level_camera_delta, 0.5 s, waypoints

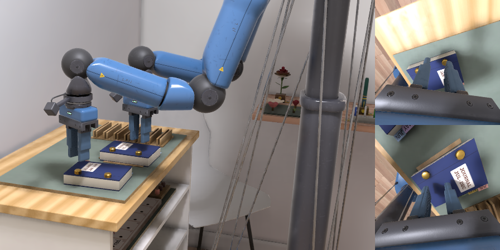R -117 470 1508, 0 100 0, -81 0 59, 30. L -249 450 1282, 0 100 0, -73 0 68, 30. Base. Camera 1412, 1 27 96, 100 -4 0

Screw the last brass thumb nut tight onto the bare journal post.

R501491597501480499500 L500500500 B500500500
